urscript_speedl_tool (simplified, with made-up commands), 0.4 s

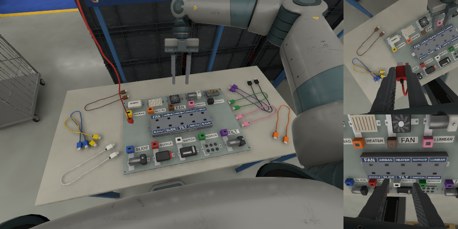R 38 438 455, 0 88 -48, 100 0 0, 46. L -182 98 391, 1 100 7, 98 0 -19, 19. Base. Head -11 57. Camera 644, 0 84 54, 100 0 0

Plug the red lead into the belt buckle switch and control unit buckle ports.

right: speedl(in_tool([-0.039, -0.201, 0.076, 0.02, -0.04, 0.07]), a=5)
right: rq_move(163)
left: speedl(in_tool([-0.015, 0.027, 0.152, -0.02, -0.11, 0.00]), a=5)
left: rq_move(255)
set_base([0.000, 0.000, 0.000])
set_head([0.00, 0.00])
